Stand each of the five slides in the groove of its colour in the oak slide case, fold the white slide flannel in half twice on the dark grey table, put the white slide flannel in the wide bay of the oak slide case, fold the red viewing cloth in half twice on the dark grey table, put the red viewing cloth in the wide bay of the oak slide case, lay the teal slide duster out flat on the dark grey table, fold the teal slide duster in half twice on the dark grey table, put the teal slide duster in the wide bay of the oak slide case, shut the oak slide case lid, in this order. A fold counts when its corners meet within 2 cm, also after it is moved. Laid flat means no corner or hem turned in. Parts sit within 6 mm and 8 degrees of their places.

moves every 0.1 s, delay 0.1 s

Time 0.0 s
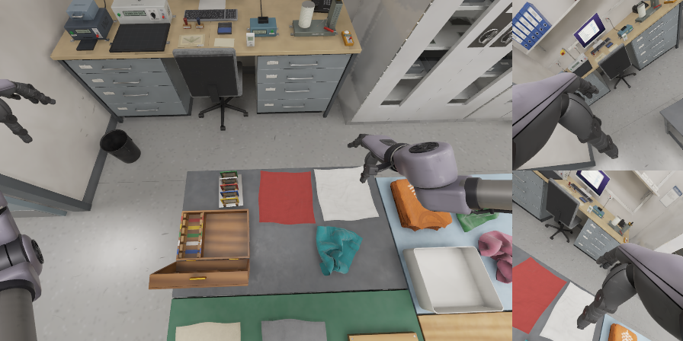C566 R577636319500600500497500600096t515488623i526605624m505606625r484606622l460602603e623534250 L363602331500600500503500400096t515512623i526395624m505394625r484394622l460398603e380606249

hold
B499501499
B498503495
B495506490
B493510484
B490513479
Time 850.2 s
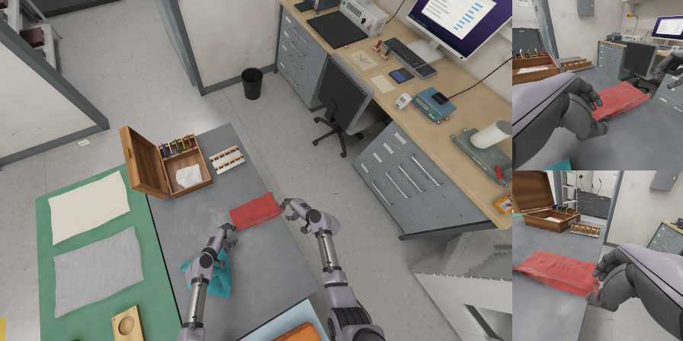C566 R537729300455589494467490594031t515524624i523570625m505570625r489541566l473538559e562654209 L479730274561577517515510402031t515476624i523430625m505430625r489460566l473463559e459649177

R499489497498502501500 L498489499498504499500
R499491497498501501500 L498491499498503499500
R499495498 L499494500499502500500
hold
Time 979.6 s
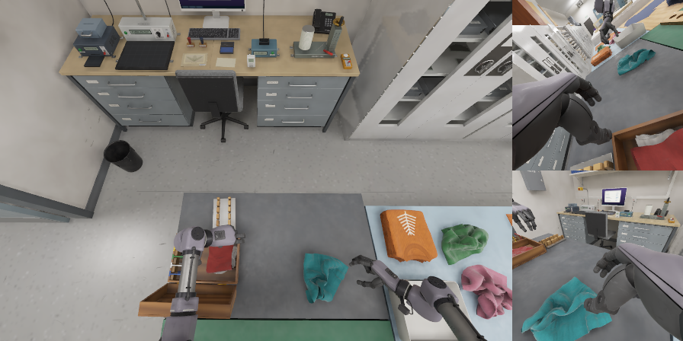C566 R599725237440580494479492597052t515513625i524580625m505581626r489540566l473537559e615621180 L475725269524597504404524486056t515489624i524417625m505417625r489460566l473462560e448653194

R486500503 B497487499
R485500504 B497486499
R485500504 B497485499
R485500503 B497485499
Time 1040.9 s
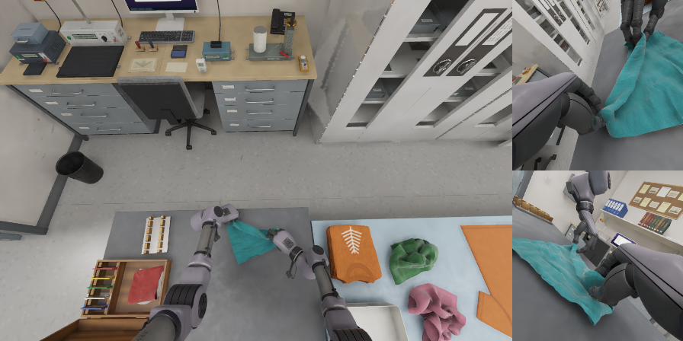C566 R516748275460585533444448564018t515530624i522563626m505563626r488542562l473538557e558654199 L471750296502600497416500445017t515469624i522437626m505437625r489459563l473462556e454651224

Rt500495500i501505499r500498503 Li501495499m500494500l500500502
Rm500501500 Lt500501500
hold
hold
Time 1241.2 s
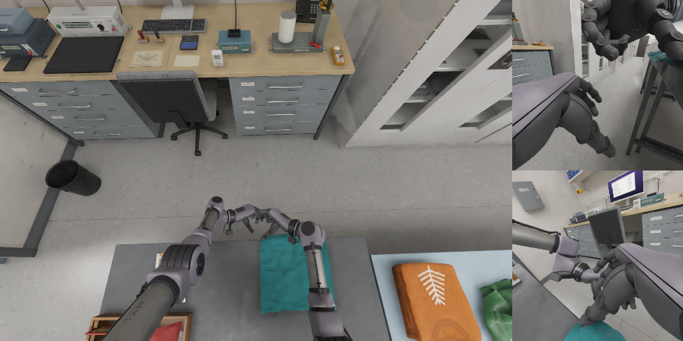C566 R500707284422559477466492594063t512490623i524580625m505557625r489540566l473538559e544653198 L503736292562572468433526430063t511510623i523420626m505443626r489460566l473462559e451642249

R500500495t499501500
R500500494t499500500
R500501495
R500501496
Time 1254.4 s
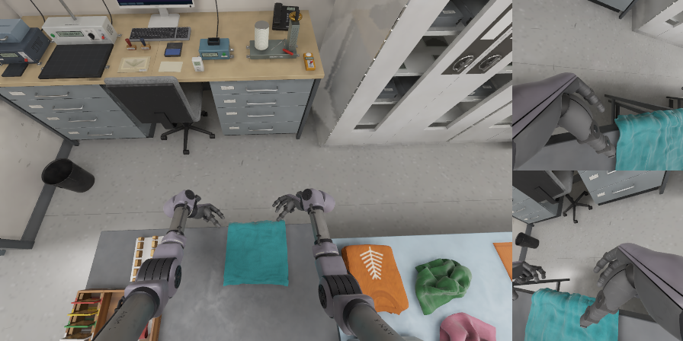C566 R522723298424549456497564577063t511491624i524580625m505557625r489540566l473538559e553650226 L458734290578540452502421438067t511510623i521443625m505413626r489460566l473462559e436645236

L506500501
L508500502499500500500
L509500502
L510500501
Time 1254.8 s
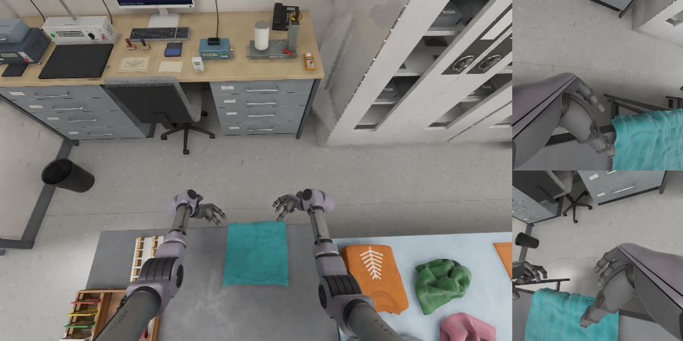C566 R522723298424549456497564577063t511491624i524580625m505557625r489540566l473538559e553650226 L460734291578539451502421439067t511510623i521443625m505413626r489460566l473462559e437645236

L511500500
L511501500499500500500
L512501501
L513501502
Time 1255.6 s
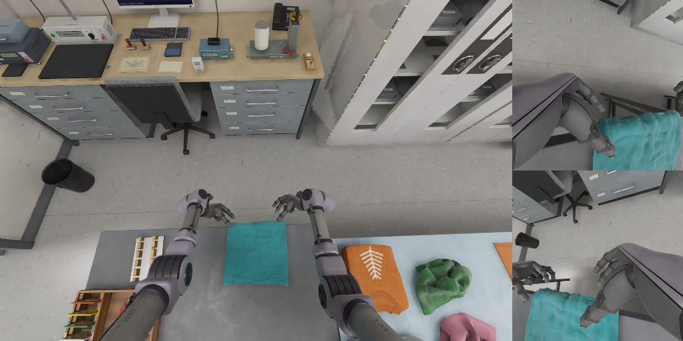C566 R522723298424549456497564577063t511491624i524580625m505557625r489540566l473538559e553650226 L470734291578538451502420441067t511510623i521443625m505413626r489460566l473462559e443644238

L509504496
L506503494499500500500
L505503490
L502502490
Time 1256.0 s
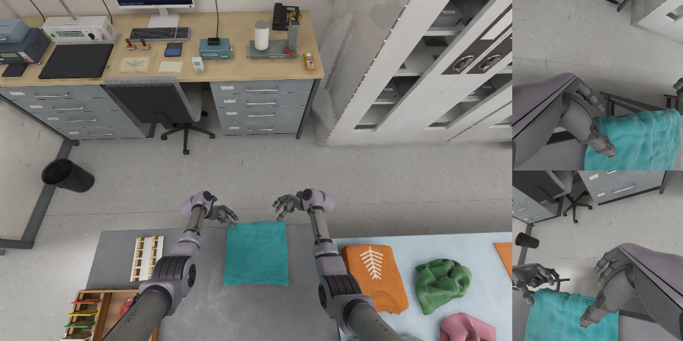C566 R522723298424549456497564577063t511491624i524580625m505557625r489540566l473538559e553650226 L474736289578538450502419442067t511510623i521443625m505413626r489460566l473462559e446644237

L501501490499500500500
L500500492
L500498493
L500495495
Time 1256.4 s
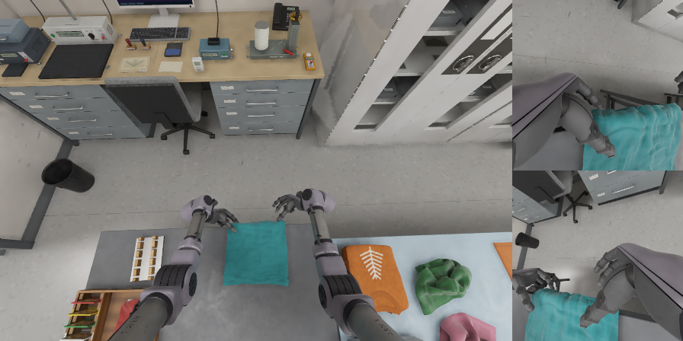C566 R522723298424549456497564577063t511491624i524580625m505557625r489540566l473538559e553650226 L474736285578538450502419442067t511510623i521443625m505413626r489460566l473462559e446647232

L500493495
L500491496499499500500
L500491497
L499491499
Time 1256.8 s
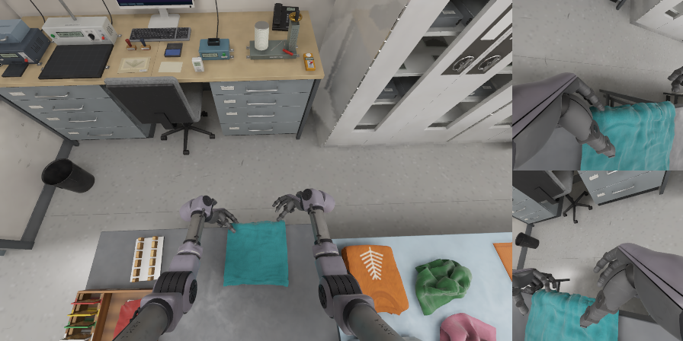C565 R522723298424549456497564577063t511491624i524580625m505557625r489540566l473538559e553650226 L474733285578537450502419442067t511510623i521443625m505413626r489460566l473462560e447648228

L499491502
L499493505
L499495506
L499497504
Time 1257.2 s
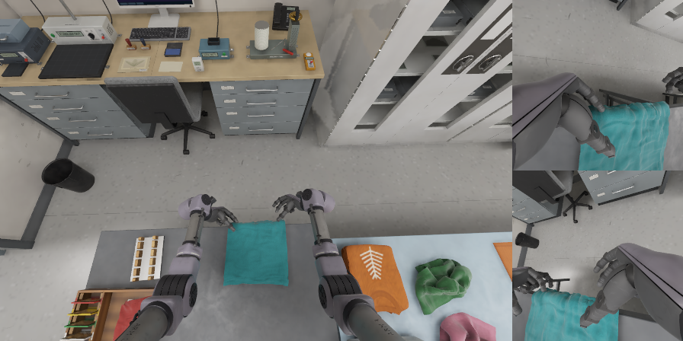C566 R522723298424549456497564577063t511491624i524580625m505557625r489540566l473538559e553650226 L474729286578537450502418443067t511510623i521443625m505413626r489460566l473462559e447649226

L499498502
hold
hold
hold
L500505502
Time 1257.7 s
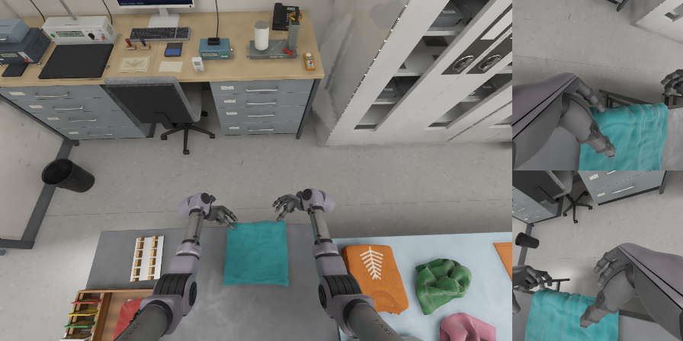C566 R522723298424549456497564577063t511491624i524580625m505557625r489540566l473538559e553650226 L474728287578537450502418442067t511510623i521443625m505413626r489460566l473462559e446649226

L500510504
L499513504
L499514500
L499513497
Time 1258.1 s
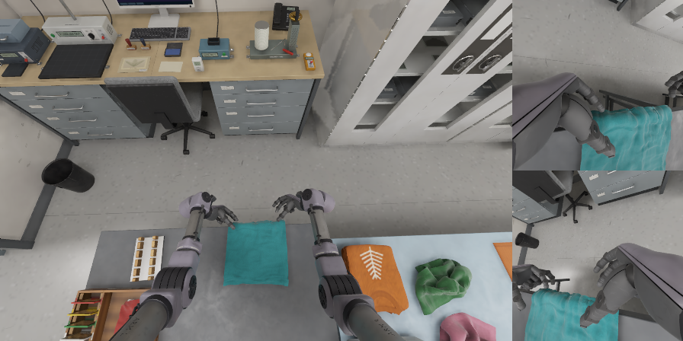C566 R522723298424549456497564577063t511491624i524580625m505557625r489540566l473538559e553650226 L474732288578537450502418443067t511510623i521443625m505413626r489460566l473462559e446647231

L499511494
L499507493
L499504491
L499500493
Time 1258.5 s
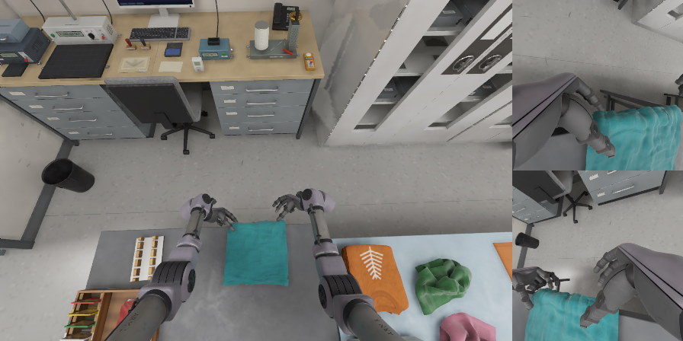C566 R522723298424549456497564577063t511491624i524580625m505557625r489540566l473538559e553650226 L473737286578537450502418443067t511510623i521443625m505413626r489460566l473462559e445646234

L499498494
L499496494
L499494494
L499493494
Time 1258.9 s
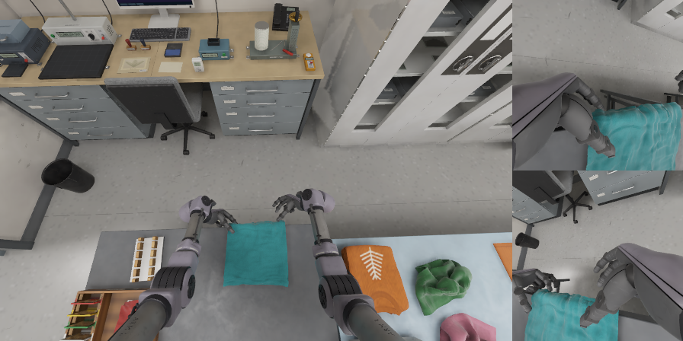C565 R522723298424549456497564577063t511491624i524580625m505557625r489540566l473538559e553650226 L473736285578537450501419442067t511510623i521443625m505413626r489460566l473462560e445647230

L499492494
L499492494
L499493495
L500495496
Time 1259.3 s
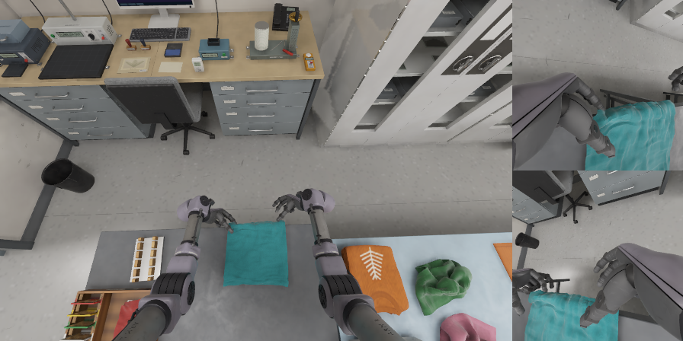C565 R522723298424549456497564577063t511491624i524580625m505557625r489540566l473538559e553650226 L472732284578537449501419442067t511510623i521443625m505413626r489460566l473462559e445649226

L500497497
L501499498
hold
hold
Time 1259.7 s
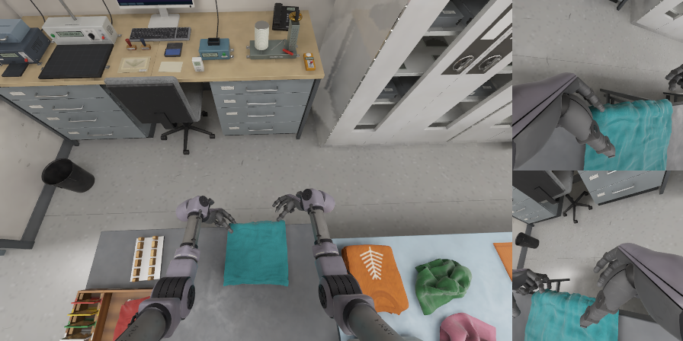C566 R522723298424549456497564577063t511491624i524580625m505557625r489540566l473538559e553650226 L472730284578537450502418442067t511510623i521443625m505413626r489460566l473462559e445649224

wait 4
L502500503500503502500
L503500508500505504500
L504501513500504503500
L504504512
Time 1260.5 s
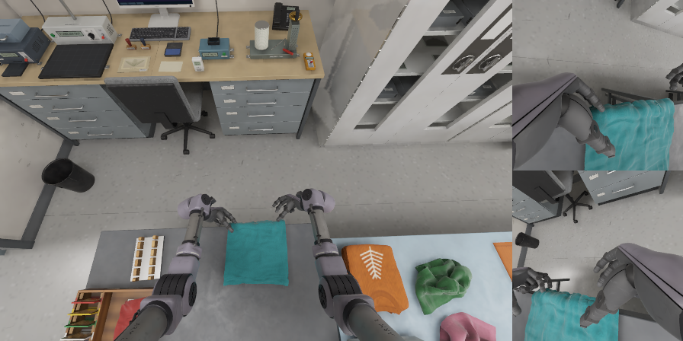C566 R521724300424549456497564577063t511491624i524580625m505557625r489540566l473538559e553651228 L472731288575539447502418442067t511510623i521443625m505413626r489460566l473462559e446649230

L504508508
L504510504
hold
L501502500
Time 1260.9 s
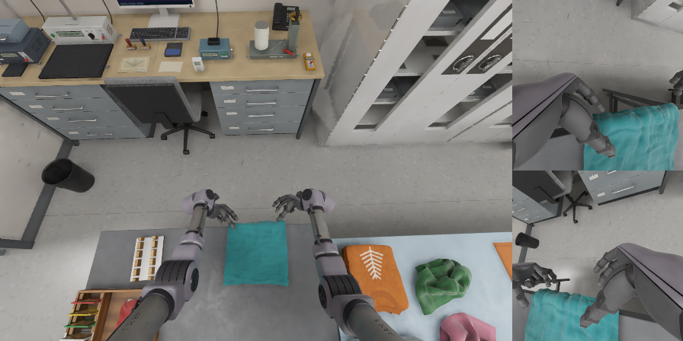C566 R522723298424549456497564577063t511491624i524580625m505557625r489540566l473538559e553650226 L474733289574540445502418442067t511510623i521443625m505413626r489460566l473462559e448645236

hold
hold
Lt500504499
Lt498514495
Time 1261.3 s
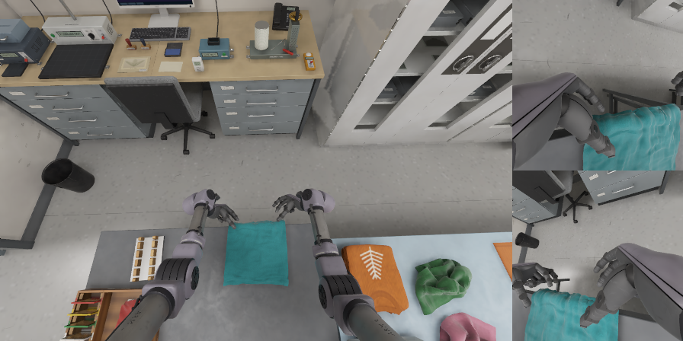C566 R522723298424549456497564577063t511491624i524580625m505557625r489540566l473538559e553650226 L474734289574540446502418442067t511510623i521443625m505413626r489460566l473462559e448645236

Lt498515494
hold
hold
hold
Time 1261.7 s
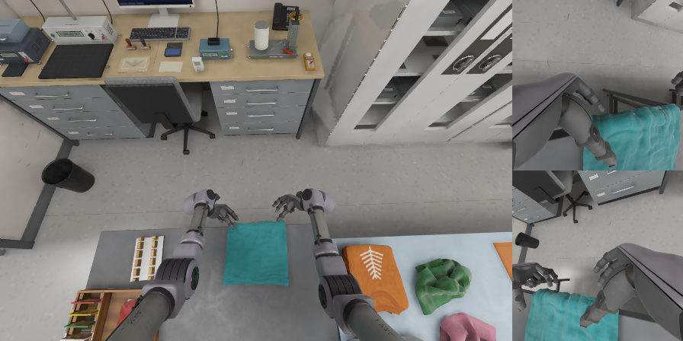C566 R522723298424549456497564577063t511491624i524580625m505557625r489540566l473538559e553650226 L474734289574540446502418442078t510521619i521443625m505413626r489460566l473462559e448645236

hold
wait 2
L500505500
L501510499
L500511499
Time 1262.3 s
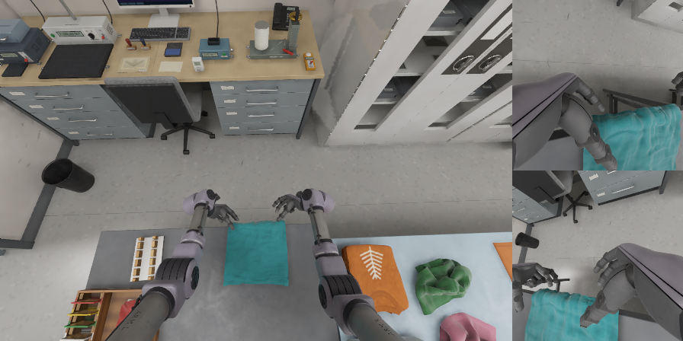C566 R522723298424549456497564577063t511491624i524580625m505557625r489540566l473538559e553650226 L474734289574540446502418442081t509524617i521443625m505413626r489460566l473462559e448645237

L500511497
L500509496
L500506497
L500503498
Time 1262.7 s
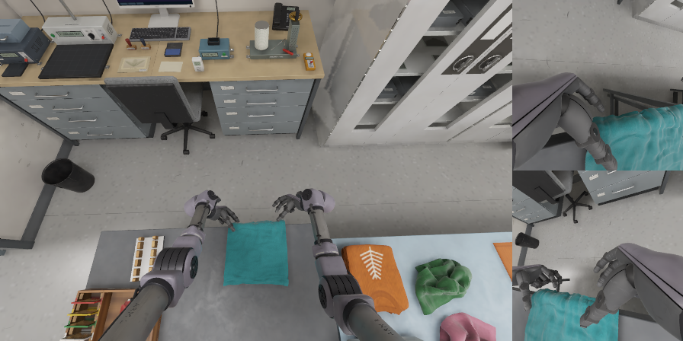C566 R522723298424549456497564577063t511491624i524580625m505557625r489540566l473538559e553650226 L475739287574540446502418442081t509525617i521443625m505413626r489460566l473462559e447642243

hold
hold
hold
L500501498
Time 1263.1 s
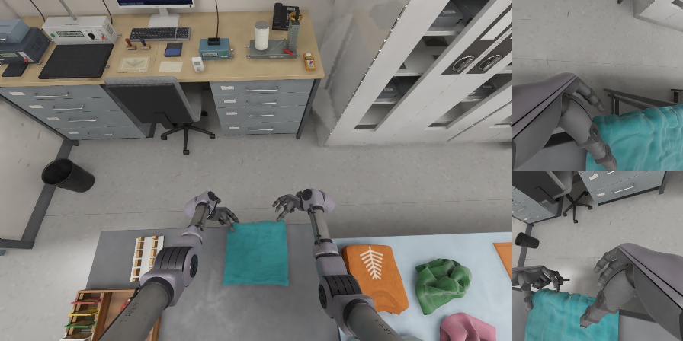C566 R522723298424549456497564577063t511491624i524580625m505557625r489540566l473538559e553650226 L475740287574540446502418442082t509525617i521443625m505413626r489460566l473462559e447641243

L500501495
L500500492
L500499491
L500498493
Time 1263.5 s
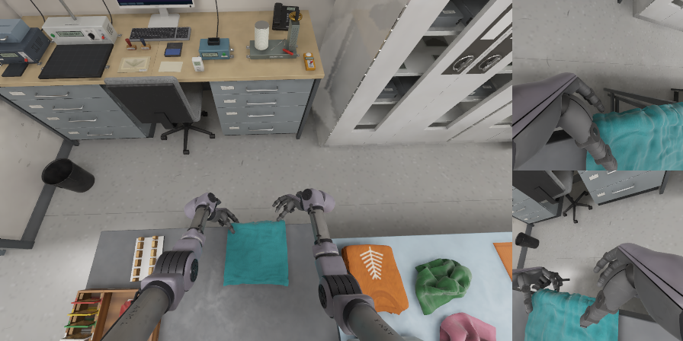C566 R522723298424549456497564577063t511491624i524580625m505557625r489540566l473538559e553650226 L475740285574540446502418442082t509525617i521443625m505413626r489460566l473462559e447643239

L499497495
L499496495
L499494495
L499493495
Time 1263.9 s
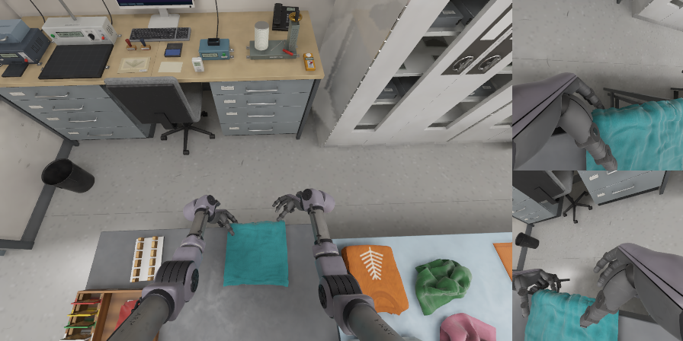C565 R522723298424549456497564577063t511491624i524580625m505557625r489540566l473538559e553650226 L474739284573541445502419442082t509525617i521443625m505413626r489460566l473462560e448646234

L499494495
L500497495
hold
hold
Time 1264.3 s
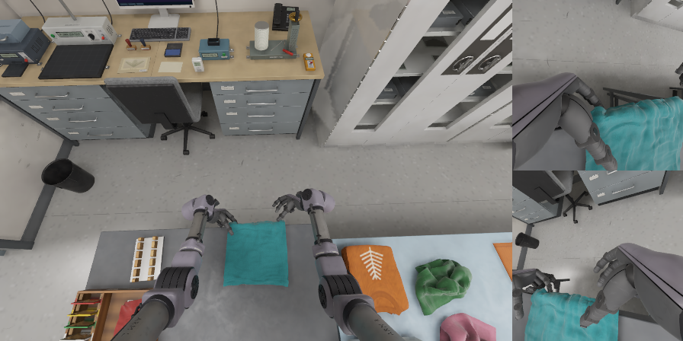C565 R522723298424549456497564577063t511491624i524580625m505557625r489540566l473538559e553650226 L474735284573540445501419442082t509525617i521443625m505413626r489460566l473462560e448647230

hold
L500503499499502500500
L500503502499505500500
L500503504500507500500
L501504504500509500500
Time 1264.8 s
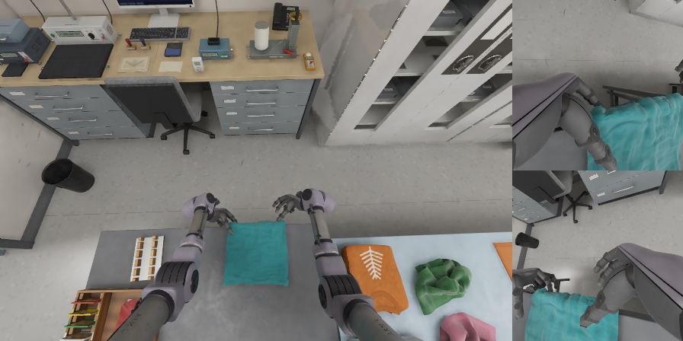C566 R522723298424549456497564577063t511491624i524580625m505557625r489540566l473538559e553650226 L474736284571539441498418443082t509525617i521443625m505413626r489460566l473462559e447645235

L501505503500509499500
L500502501500506500500e499472543
hold
L499502496500501500500e501506493
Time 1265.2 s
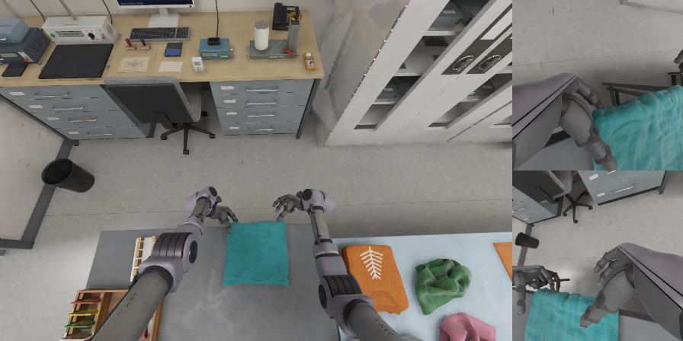C566 R522723298424549456497564577063t511491624i524580625m505557625r489540566l473538559e553650226 L474737285564539434491418443082t509525617i521443625m505413626r489460566l473462559e447635252

L500501496e501514482
L499499497
L499496499
L499494500
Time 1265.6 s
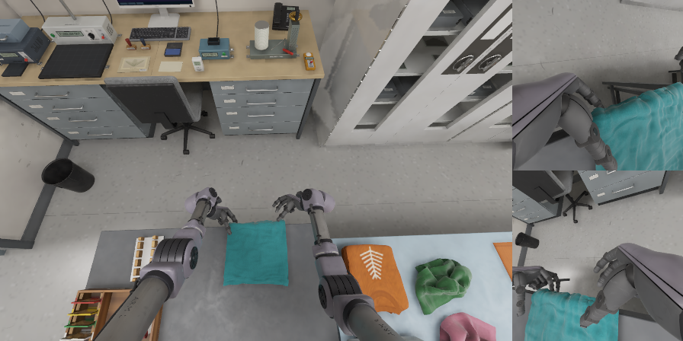C566 R522723298424549456497564577063t511491624i524580625m505557625r489540566l473538559e553650226 L473737283563539433490418443082t509525617i521443625m505413626r489460566l473462559e447639247

L499491500
L498491499
L498492499
hold
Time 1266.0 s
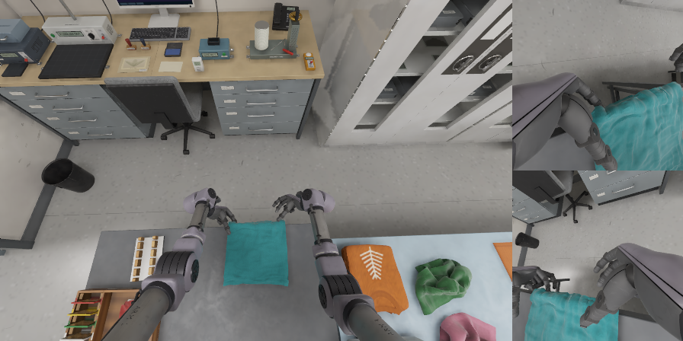C566 R522723298424549456497564577063t511491624i524580625m505557625r489540566l473538559e553650226 L473734283563539433490418443082t509525617i521443625m505413626r489460566l473462559e448643239

L500498501
hold
hold
hold
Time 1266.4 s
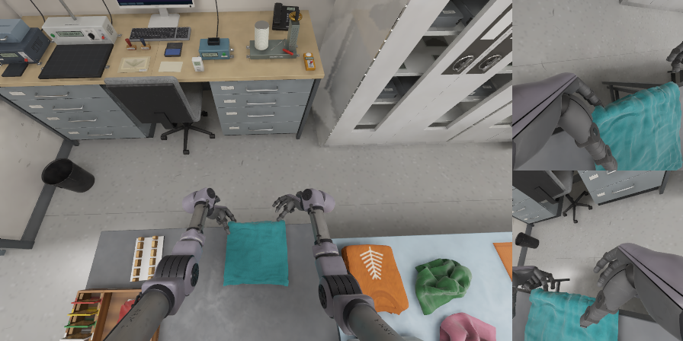C566 R522723298424549456497564577063t511491624i524580625m505557625r489540566l473538559e553650226 L472733283564539433490418443082t509525617i521443625m505413626r489460566l473462559e448644238

hold
L499497500
L499494500
L499494499
L499495500
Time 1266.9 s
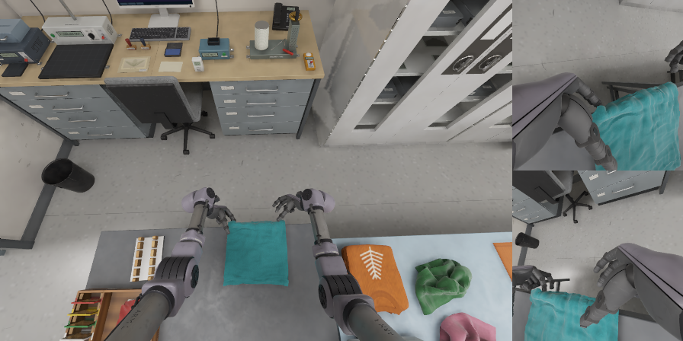C566 R522723298424549456497564577063t511491624i524580625m505557625r489540566l473538559e553650226 L472731284564539433490418443082t509525617i521443625m505413626r489460566l473462559e448645236

L499495502
L498496503
hold
hold
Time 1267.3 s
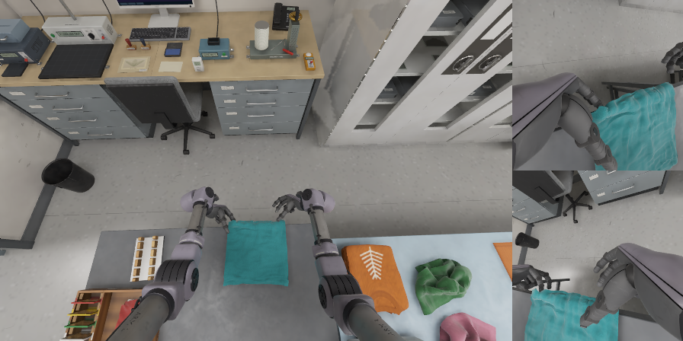C566 R522723298424549456497564577063t511491624i524580625m505557625r489540566l473538559e553650226 L472729284564539433490418443082t509525617i521443625m505413626r489460566l473462559e447645235

hold
Lt501492504
Lt502485507
Lt502487505
Lt503480506
